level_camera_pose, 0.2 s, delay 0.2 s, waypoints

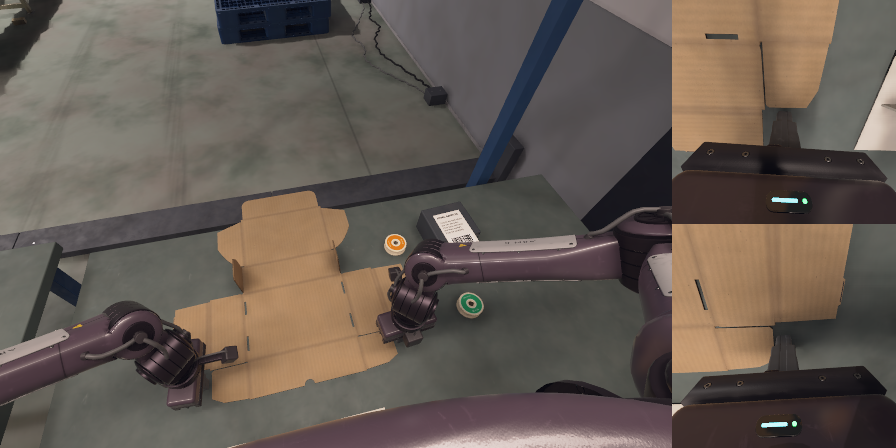R 146 751 242, 4 100 1, 96 -4 29, 0. L -278 751 142, -4 100 -1, 16 0 -99, 0. Base. Head -13 53. Camera 764, 0 80 60, 100 0 0
R536688310504600501596496529000 L430688286496600499516500401000 B500500500 E500500

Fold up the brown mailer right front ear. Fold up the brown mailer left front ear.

R534688310503600501596496529000 L432688286496600499517500401000
